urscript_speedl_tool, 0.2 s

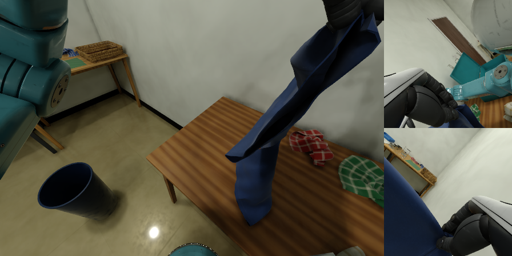R 387 122 437, -20 94 28, -53 -35 78, 0, tips 15 37 124, 21 49 125, 4 51 125. L 112 5 122, 42 91 -6, -90 42 14, 0, tips 14 -39 125, 21 -54 125, 5 -54 125. Base. Head -6 46. Camera 573, 0 72 70, 100 0 0

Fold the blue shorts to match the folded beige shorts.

speedl(in_tool([0.002, 0.029, -0.078, 0.00, 0.00, 0.00]), a=5) # right
rq_move(255) # right
set_thumb([0.000, 0.000, 0.000]) # right
set_index([0.000, 0.000, 0.000]) # right
set_middle([0.000, 0.000, 0.000]) # right
speedl(in_tool([-0.002, -0.036, -0.077, -0.01, -0.04, 0.02]), a=5) # left
rq_move(255) # left
set_thumb([0.000, 0.000, 0.000]) # left
set_index([0.000, 0.000, 0.000]) # left
set_middle([0.000, 0.000, 0.000]) # left
set_base([0.000, 0.000, 0.00])
set_head([0.00, 0.00])
